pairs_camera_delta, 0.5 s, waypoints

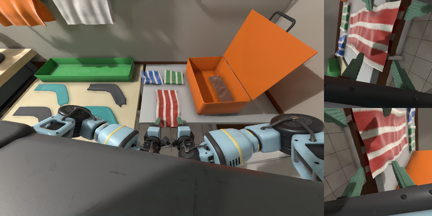R 85 87 557, -6 -42 91, -2 -91 -42, 58. L -15 90 555, 16 -41 90, 1 91 42, 59. Base. Head 9 57. Camera 1300, 0 -54 -84

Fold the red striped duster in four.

R: position x=-1 y=-3 z=+3 rotation rx=+0.9 ry=-0.3 rz=+0.2 grip=-5 | L: position x=+0 y=-3 z=+3 rotation rx=+0.2 ry=+0.0 rz=+0.0 grip=-5 | base forward=+0 left=+0 turn_left=+0.0 | head pan=+0.0 tilt=-0.1
